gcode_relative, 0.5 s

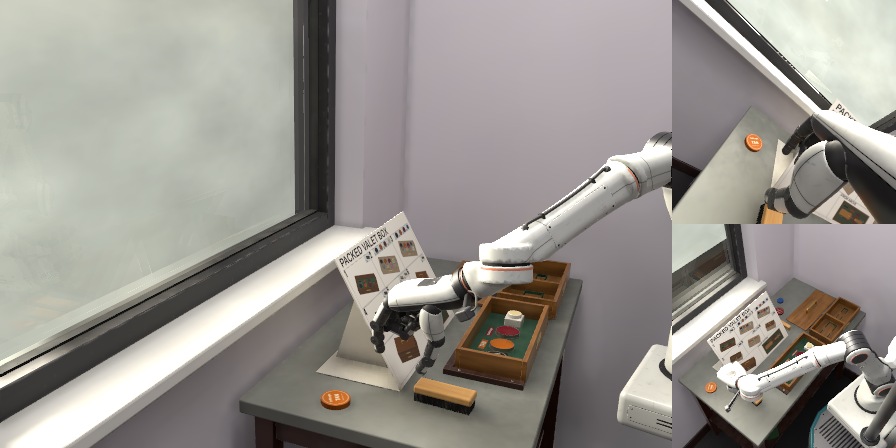R 508 524 114, 23 -8 -97, 97 11 23, 43, tips 22 22 177, 21 111 179, 9 62 105, -14 57 94, -30 55 85. Base. Camera -90 1534 703, 58 -77 -27, -80 -60 1

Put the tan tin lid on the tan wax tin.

G91 G1 X82.5 Y53.9 Z-12.8 A-0.6 B9.0 C2.0 S43.4
